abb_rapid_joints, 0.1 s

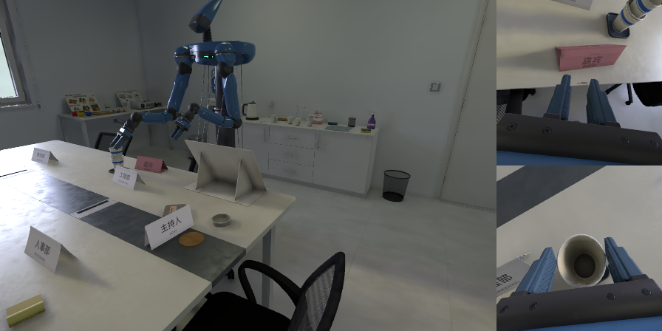R joints -14 25 75 -21 -61 -149, 724 -130 168, 68 -16 -72, -23 -97 0, 70. L joints -20 -16 134 0 -78 -160, 433 87 206, 61 -22 -76, -8 -97 22, 26. Torso joints 706. Base. Camera 1469 1586 614, -72 -61 -33, -64 76 0
T_ROB_R: MoveAbsJ [-13.8,25.4,74.9,-21.2,-61.2,-149.4], vmax, fine, tool0;
T_ROB_R: g_MoveTo 70.1;
T_ROB_L: MoveAbsJ [-20.0,-16.4,134.1,0.1,-77.7,-160.2], vmax, fine, tool0;
T_ROB_L: g_MoveTo 25.6;
Set_torso [705.7];
Set_base [0.0,0.0,0.0];

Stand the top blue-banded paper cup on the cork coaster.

T_ROB_R: MoveAbsJ [-13.7,26.2,81.3,-20.0,-67.9,-152.3], vmax, fine, tool0;
T_ROB_R: g_MoveTo 67.3;
Set_base [-0.1,0.0,0.0];
